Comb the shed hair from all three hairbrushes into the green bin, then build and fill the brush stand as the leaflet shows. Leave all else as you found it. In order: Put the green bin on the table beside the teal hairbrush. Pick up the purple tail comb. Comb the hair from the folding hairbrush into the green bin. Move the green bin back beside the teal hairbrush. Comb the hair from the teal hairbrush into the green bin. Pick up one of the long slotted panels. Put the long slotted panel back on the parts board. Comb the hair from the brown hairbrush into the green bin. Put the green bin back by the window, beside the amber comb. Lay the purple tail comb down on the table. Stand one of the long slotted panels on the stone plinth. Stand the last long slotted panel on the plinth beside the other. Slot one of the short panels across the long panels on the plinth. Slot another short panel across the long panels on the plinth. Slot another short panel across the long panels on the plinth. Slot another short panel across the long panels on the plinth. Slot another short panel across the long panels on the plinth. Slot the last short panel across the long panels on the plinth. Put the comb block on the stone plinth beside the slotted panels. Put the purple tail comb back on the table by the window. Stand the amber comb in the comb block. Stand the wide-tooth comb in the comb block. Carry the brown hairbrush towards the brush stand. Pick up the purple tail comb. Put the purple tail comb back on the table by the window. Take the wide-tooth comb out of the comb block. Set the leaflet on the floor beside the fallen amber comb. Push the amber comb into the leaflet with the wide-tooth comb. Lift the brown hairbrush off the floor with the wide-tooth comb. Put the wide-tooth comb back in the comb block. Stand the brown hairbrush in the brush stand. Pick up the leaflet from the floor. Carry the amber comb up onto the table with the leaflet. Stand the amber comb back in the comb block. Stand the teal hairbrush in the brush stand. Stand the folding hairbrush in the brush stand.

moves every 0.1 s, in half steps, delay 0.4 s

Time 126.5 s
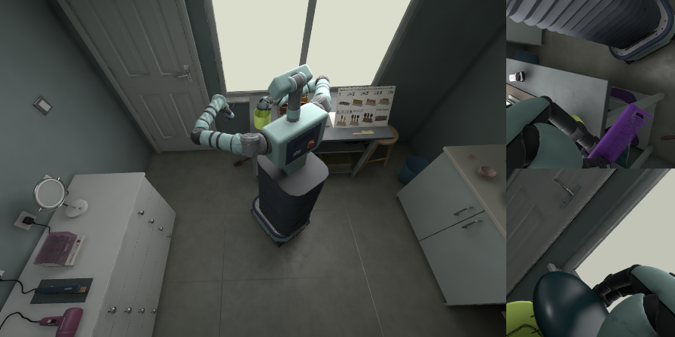C555 R508761575473594520445468577058t513501604i517573605m504570605e604706560 L447751533471580552416453525000t513469604i518459605m504458605e420705450

R502496497500500500500 L531518511491526518500
L520510506495516511500
R499496497 L509504501497510505500
L501500498
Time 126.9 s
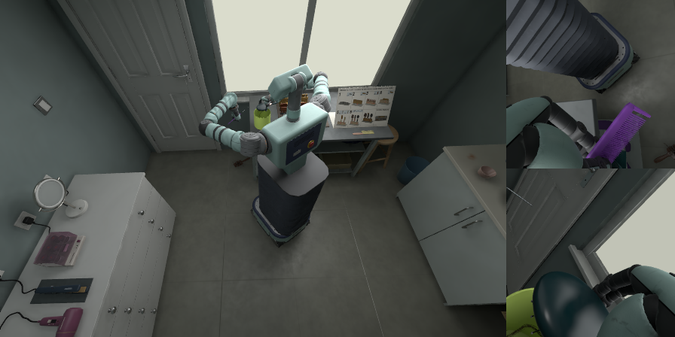C555 R508763576483598506441485580058t513501604i517573605m504570605e601701562 L457758538472581552439443555000t513469604i518459605m504458605e428705464

hold
hold
hold
Ri501492500m499497499
